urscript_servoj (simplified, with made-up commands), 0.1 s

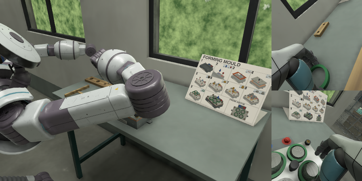R joints 151 48 -99 132 79 -110 128, 605 -185 990, 3 1 -100, 64 -77 1, 83, tips 21 6 153, 34 109 155, 9 110 154. L joints 140 64 -107 93 92 -48 7, 842 388 880, 0 -1 -100, -93 38 -1, 73, tips 22 -12 153, 34 -105 155, 9 -106 155. Torso joints 278. Base. Camera 37 -964 1511, 56 70 -44, 78 -63 -3
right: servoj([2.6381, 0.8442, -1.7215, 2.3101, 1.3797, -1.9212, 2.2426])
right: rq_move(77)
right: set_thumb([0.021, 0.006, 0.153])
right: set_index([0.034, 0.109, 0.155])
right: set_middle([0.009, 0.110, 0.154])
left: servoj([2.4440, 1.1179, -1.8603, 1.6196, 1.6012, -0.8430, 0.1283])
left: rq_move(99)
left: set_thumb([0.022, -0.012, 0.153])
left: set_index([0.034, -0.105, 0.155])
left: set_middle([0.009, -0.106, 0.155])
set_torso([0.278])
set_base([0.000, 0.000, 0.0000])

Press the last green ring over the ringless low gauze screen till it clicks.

right: servoj([2.6429, 0.8558, -1.7194, 2.3066, 1.3758, -1.9176, 2.2120])
right: rq_move(78)
left: servoj([2.4490, 1.1187, -1.8553, 1.6195, 1.6039, -0.8504, 0.1266])
left: rq_move(131)
left: set_thumb([0.024, -0.051, 0.146])
left: set_index([0.032, -0.085, 0.153])
left: set_middle([0.009, -0.085, 0.151])
set_base([0.000, 0.000, 0.0004])
